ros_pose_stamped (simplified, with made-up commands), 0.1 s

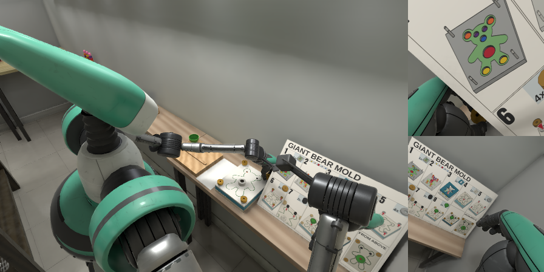R 338 -401 369, 0 0 -100, 100 0 0, 96, tips 15 -12 123, 21 106 124, 4 106 125, -13 107 122, -28 104 102. L 579 -48 68, 0 0 -100, -100 -1 0, 21, tips 14 -30 124, 23 -66 125, 6 -66 125, -10 -40 62, -21 -40 56. Base. Camera -12 -479 810, 42 68 -60, 83 -55 -3
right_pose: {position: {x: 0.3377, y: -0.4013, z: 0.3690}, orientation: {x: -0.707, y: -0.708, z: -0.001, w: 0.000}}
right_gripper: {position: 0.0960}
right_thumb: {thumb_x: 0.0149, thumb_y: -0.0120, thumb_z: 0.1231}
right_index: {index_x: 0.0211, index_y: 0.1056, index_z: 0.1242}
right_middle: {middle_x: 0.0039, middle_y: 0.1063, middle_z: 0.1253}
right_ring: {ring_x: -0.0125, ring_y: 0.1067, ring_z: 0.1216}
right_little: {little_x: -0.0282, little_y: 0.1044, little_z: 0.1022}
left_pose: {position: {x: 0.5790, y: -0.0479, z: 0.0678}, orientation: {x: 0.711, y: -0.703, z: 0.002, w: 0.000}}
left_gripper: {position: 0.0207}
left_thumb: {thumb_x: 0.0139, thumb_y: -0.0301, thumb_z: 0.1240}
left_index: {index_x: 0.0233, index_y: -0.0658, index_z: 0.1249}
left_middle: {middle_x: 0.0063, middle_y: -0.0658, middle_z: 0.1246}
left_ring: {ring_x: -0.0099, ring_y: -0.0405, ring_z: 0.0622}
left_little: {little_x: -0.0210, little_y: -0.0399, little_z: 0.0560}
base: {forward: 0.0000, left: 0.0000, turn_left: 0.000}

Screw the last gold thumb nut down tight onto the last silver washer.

right_pose: {position: {x: 0.3382, y: -0.4004, z: 0.3691}, orientation: {x: -0.707, y: -0.708, z: 0.000, w: 0.000}}
left_pose: {position: {x: 0.5799, y: -0.0466, z: 0.0675}, orientation: {x: 0.534, y: -0.845, z: -0.002, w: -0.001}}
left_gripper: {position: 0.0060}
left_thumb: {thumb_x: 0.0162, thumb_y: -0.0404, thumb_z: 0.1212}
left_index: {index_x: 0.0227, index_y: -0.0621, index_z: 0.1241}
left_middle: {middle_x: 0.0063, middle_y: -0.0619, middle_z: 0.1230}
left_ring: {ring_x: -0.0098, ring_y: -0.0408, ring_z: 0.0601}
left_little: {little_x: -0.0211, little_y: -0.0399, little_z: 0.0540}
